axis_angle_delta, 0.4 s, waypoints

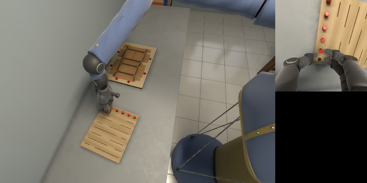R 786 -87 57, 1 7 -100, 8 99 7, 20, tips 0 -22 177, 15 21 178, -15 20 178. Base. Camera 495 257 904, 14 -48 -86, -97 -22 -4

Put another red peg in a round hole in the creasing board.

position: 0.1 0.0 -1.7; gripper: 1.9; thumb: 0.0 0.0 -0.1; index: 0.0 0.0 0.0; middle: 0.0 0.0 0.0
base: 0.0 0.0 0.0
